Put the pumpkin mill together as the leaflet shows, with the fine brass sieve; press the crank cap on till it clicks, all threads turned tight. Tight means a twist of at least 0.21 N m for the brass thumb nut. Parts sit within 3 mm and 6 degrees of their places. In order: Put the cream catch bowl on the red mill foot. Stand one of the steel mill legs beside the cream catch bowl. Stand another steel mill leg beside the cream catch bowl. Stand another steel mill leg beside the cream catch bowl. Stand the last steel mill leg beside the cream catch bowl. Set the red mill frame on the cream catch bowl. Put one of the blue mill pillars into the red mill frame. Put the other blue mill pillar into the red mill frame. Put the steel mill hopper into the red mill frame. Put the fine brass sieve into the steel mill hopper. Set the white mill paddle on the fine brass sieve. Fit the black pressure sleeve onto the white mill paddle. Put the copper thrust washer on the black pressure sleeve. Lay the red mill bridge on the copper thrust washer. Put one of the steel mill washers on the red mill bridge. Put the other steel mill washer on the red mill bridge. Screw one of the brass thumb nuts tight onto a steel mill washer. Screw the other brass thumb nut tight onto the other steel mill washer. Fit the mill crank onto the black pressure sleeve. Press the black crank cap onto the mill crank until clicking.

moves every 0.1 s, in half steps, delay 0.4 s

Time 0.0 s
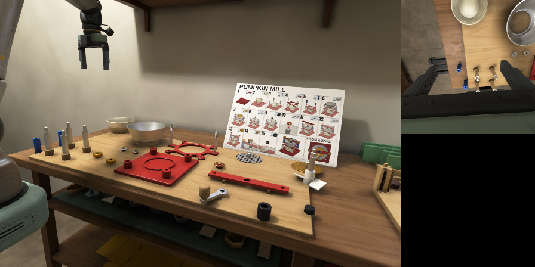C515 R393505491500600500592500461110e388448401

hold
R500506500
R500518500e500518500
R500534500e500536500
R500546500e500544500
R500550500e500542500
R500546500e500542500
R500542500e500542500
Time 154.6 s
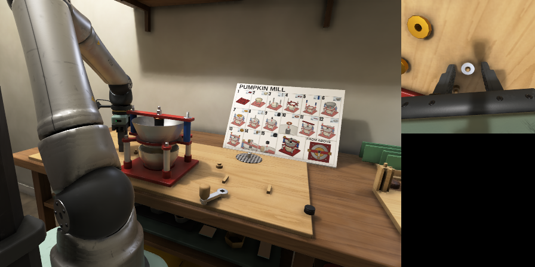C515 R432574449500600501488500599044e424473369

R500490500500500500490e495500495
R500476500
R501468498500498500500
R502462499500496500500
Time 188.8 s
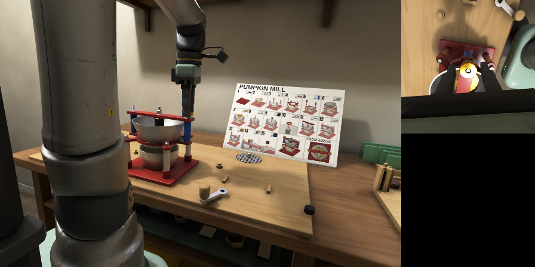C515 R492531406500600500494500400042e465460321

R502500501500394500500
R500500500501394498500e520504495
R500500500501396498500
R500500500500396500500
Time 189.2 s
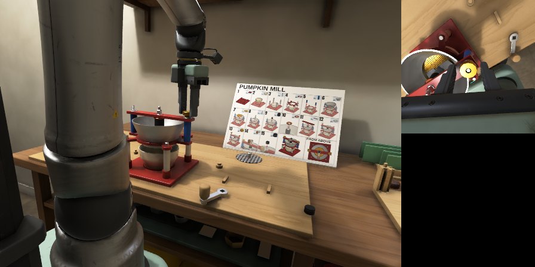C515 R492531406500600500568500427042e468460319

R500500500498394499500e524504496
R500500500499394498500
R500500500500394500500
R500500500500394500500e535508493
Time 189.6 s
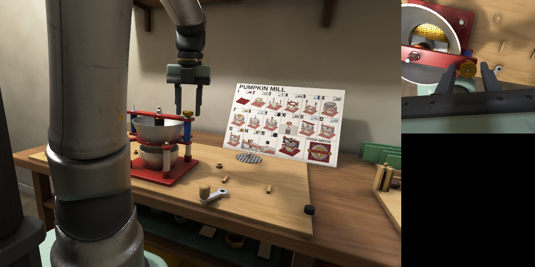C515 R492531406500600501600500499042e472461318

R500500500500394500500
R500500500500394500500
R500500500500396500500e552516493
R500500500500396500500
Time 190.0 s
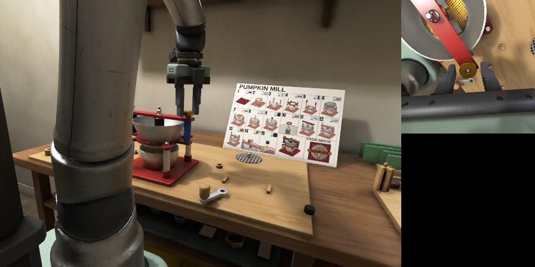C515 R492531406500600500570500572042e477462317

R500500500501394498500
R500498500501394498500e571528499
R500500500500396500500
R500500500500404500500
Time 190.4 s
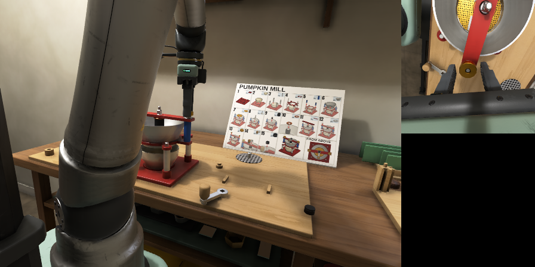C515 R492531406500600500496500600042e487464316

R500500500500440500500
R500500500500480500500
hold
R500500500500500500460
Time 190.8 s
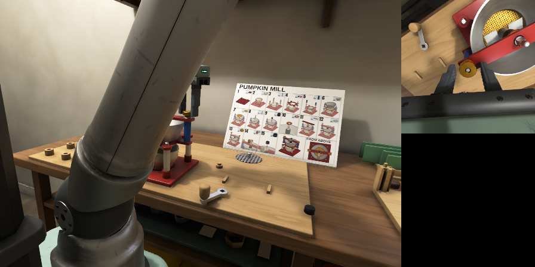C515 R492531406500600501426500567042e502470316

R500500500500500500460
R500500500500502500470
hold
R500500500500508500500
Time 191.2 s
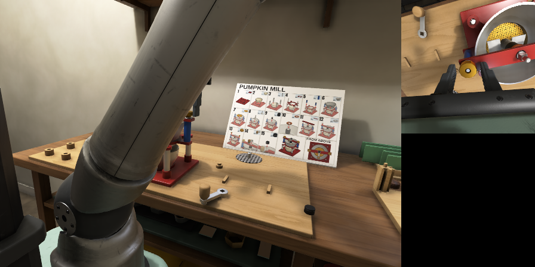C515 R492531406500600501415500552042e508473316

R500500500500544500500e472484496
R500500500500584500500
R500500500500602500500
R500500500500606500500
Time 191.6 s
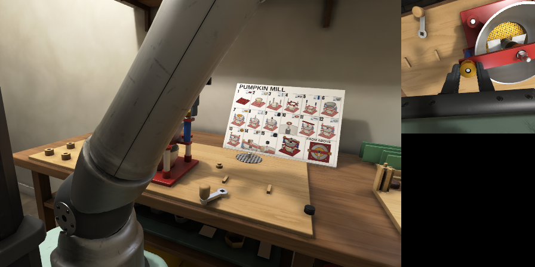C515 R492531406500600501415500553027e508473317

R500500500500606500500e437478502
R500500500500606500500
R500500500500604500500
R500500500502604501500
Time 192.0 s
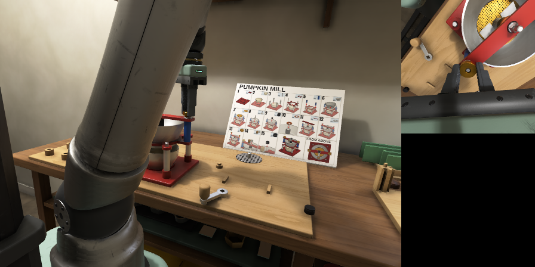C515 R492531406500600500463500593027e496468315

R500500500502604501500
R500500500500606500500e469492506
R500500500500606500500
R500500500500604500500
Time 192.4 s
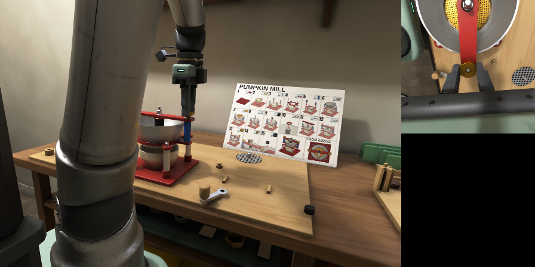C515 R492531406500600500542500591027e483463316

R500500500502604501500
R500500500502606501500
R500500500500606500500e486498505
R500500500500606500500
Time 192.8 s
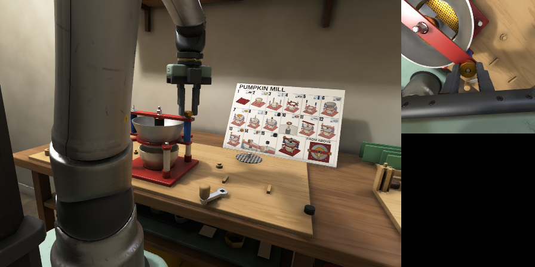C515 R492531406500600500595500533027e475461318

R500500500500606500500
R500500500500606500500
R502500501500606500500
R500500500502606501500
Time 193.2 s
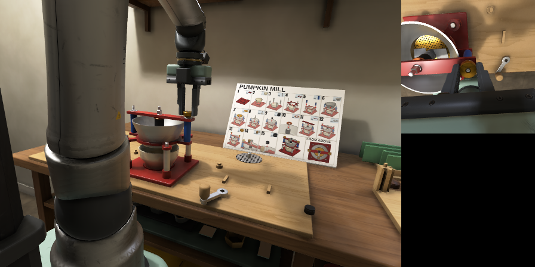C515 R492531406500600500589500454027e470460319

R500500500502604501500
R500500500502598501500
R500500500502562501500
hold
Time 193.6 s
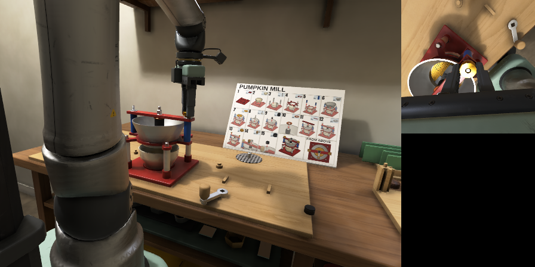C515 R492531406500600500528500404027e467460320

hold
hold
R502500501502500501515
hold
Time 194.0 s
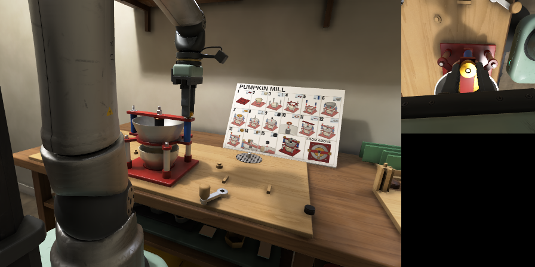C515 R492532406500600500471500404027e464460321

R500500500
hold
R500500500500476500500e509500496
R500500500500434500500
R500500500500408500500
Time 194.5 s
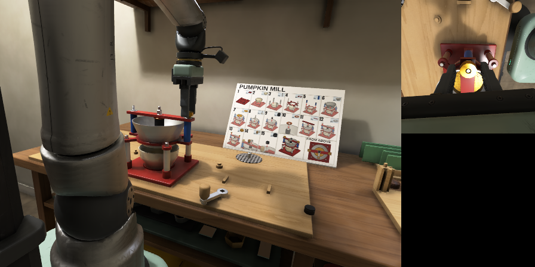C515 R493532406500600500471500404042e464460321

R500500500500400500500
R500500500499396498500
R500500500499396498500
R500500500500398500500e520504495
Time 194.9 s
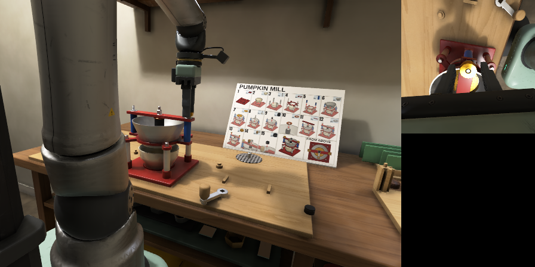C515 R492532406500600501494501400042e466460320

R500500500500398500500
R500500500500398500500
R500500500500398500500
R500500500500398500500
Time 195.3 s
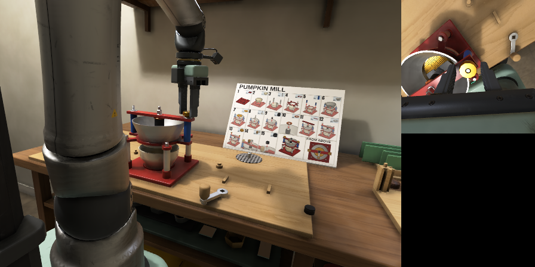C515 R492532406501600500566500425042e468460320

R500500500498398499500e526504497
R500500500499398498500
R500500500500398500500
R500500500500398500500
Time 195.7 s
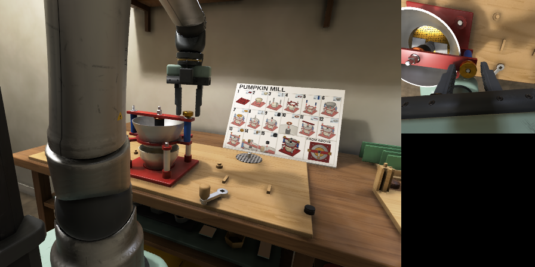C515 R492532406500600501600500494042e472461318

R501500502500398500500e537508494
R500500500500398500500
R500500500500398500500
R500500500501398498500e554518492
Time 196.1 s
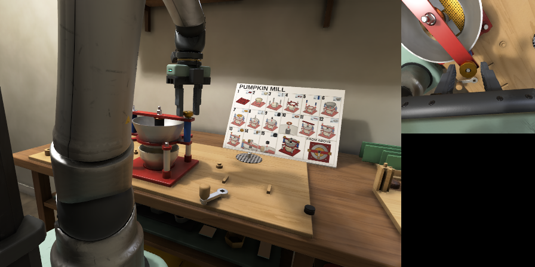C515 R492532406500600500575500566042e477462317

R500500500501398498500
R500500500500422500500
R500500500500462500500
hold
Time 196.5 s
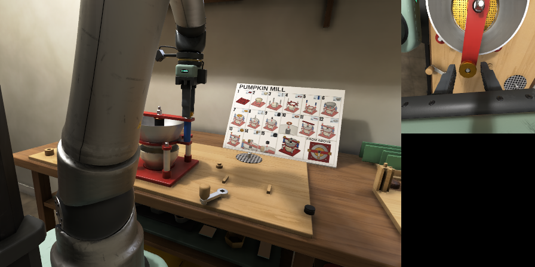C515 R492532406500600500507500600042e486464316

hold
R500500500500502500460
R500500500500500500460
R500500500500500500463
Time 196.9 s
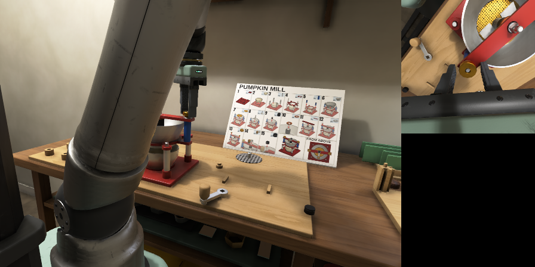C515 R492532406500600500453500588042e495467315

hold
R500500500500524500500
R500500500500564500500
R500500500500590500500e449482503
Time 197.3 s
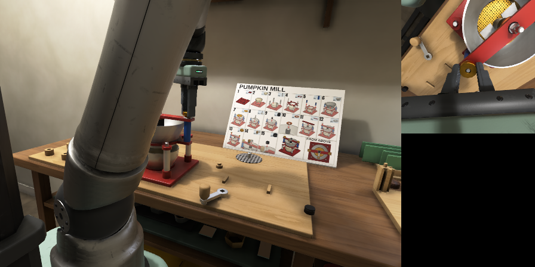C515 R492532406501600500452500588027e495467315

R500500500500598500500
R500500500502598501500
R500500500502598501500
R500500500502598501500e467492506
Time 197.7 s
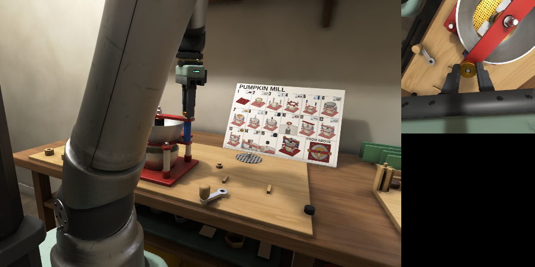C515 R492532406501600500474500597027e491466316

R500500500502600501500
R500500500502600501500
R500500500502600501500
R500500500500598500500
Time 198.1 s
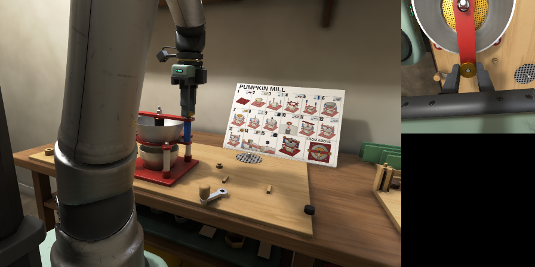C515 R492532406500600500547500588027e480462317

R500500500500598500500e486498505
R500500500502598501500
R500500500502600501500
R500500500500600500500
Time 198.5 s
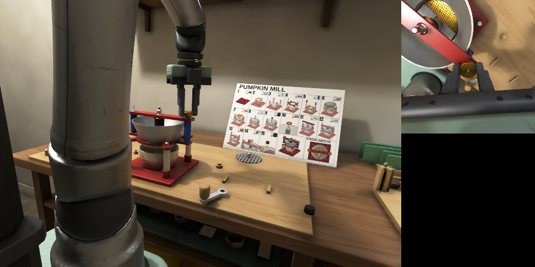C515 R492532406500600500595500531027e473461318

R500500500500598500500
R500500500500598500500
R500500500500600500500
R500500500502578501500
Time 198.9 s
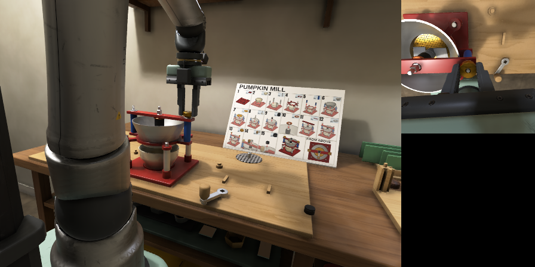C515 R492532406500600500590500457027e470460319

R500500500502536501500
hold
hold
R500500500500518500500
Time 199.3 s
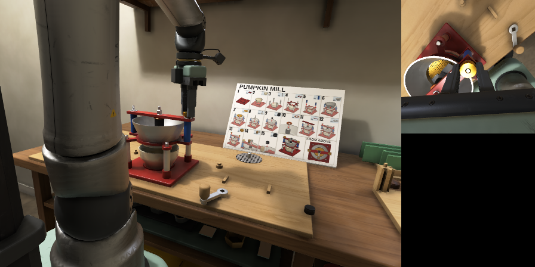C515 R492532406500600500536500407027e466460320

R500500500500534500500
R500500500502536501500
R500500500502530501500e505500497
R500498500500518500500
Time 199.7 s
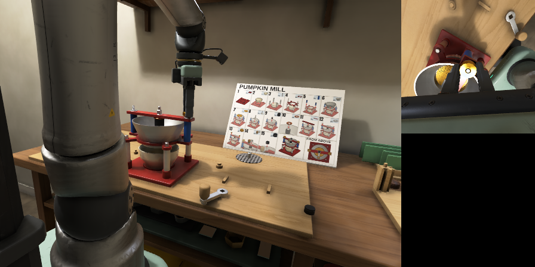C515 R492532406500600500521500402027e466460320

hold
hold
hold
hold
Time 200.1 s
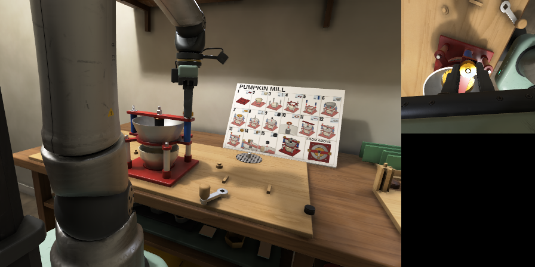C515 R492532406500600500498500400027e465460320

R502498501
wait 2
R502496501500502500516
hold
R500498500
R498502499500500500500
R500494500
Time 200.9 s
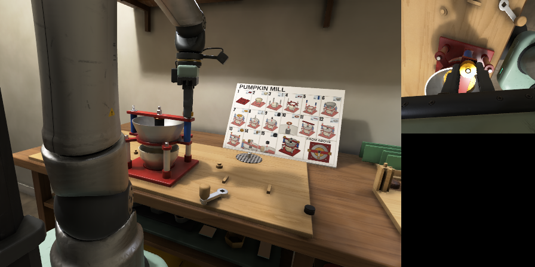C515 R492532406500600500495500400027e466460320

R500478500500498500500
R496466501500490500507
R489458503500476500500
R479458509500466500500
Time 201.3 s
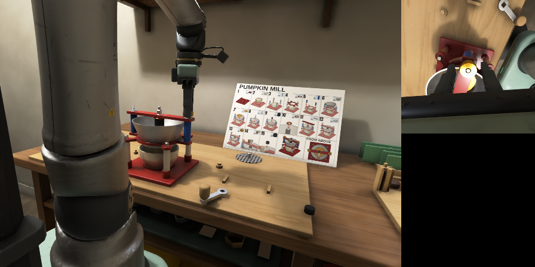C515 R492531406500600500495500400043e466460320

R465462513500464500500
R450468517500466500500
R434472521500466500500
R427480526500464500500
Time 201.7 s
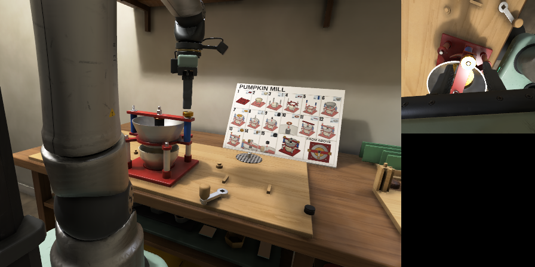C515 R491525406500600500504500400050e466460319

R422488526498464499500
R420494528500464500500
R420498528499464502500
R422504528499464502500
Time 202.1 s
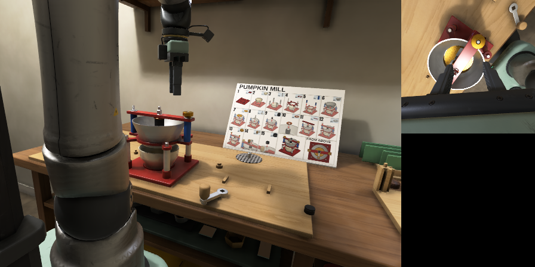C515 R481517410501600501531501405050e466460320

R420512528500464500500
R422516526500464500500
R424522527500464500500
R424530527500464500500
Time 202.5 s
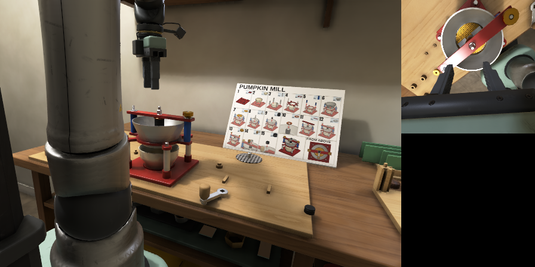C515 R463515416500600500556500417050e465459325

R427536526502464501500
R431542525499464502500
R436548522499464502500
R442556522502464501500
